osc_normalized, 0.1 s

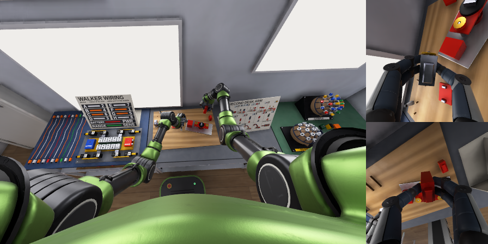R 670 -242 883, -2 1 -100, -37 -93 0, 15, tips 0 -15 144, 12 17 146, -12 17 146. L 612 -51 849, 65 -44 -61, -72 -11 -68, 13, tips 0 15 145, 12 -14 146, -12 -15 146. Base. Camera 101 -7 1703, 49 -4 -87, -8 -100 0

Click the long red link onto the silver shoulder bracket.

[0.002, -0.004, 0.002, 0.000, 0.000, 0.000, 1.00, 0.000, 0.000, 0.000, 0.000, 0.000, 0.000, 0.000, 0.000, 0.000, -0.028, -0.119, -0.001, -0.050, 0.123, 0.199, 0.99, 0.000, 0.000, 0.000, 0.000, 0.000, 0.000, 0.000, 0.000, 0.000, 0.000, 0.000, 0.000]
